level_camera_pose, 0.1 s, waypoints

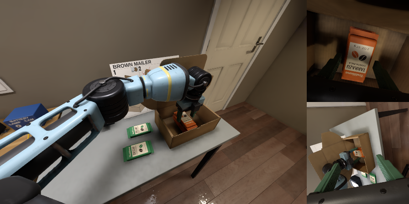R 359 158 142, -27 71 65, 24 70 -67, 80. L 160 377 347, 0 100 1, 93 0 38, 70. Base. Camera 445, 0 63 78, 100 0 0
R590539285473571565524570433080 L540594337500600501593500538070 B500500500

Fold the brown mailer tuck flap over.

R590540285 L538579334499600500592500538070
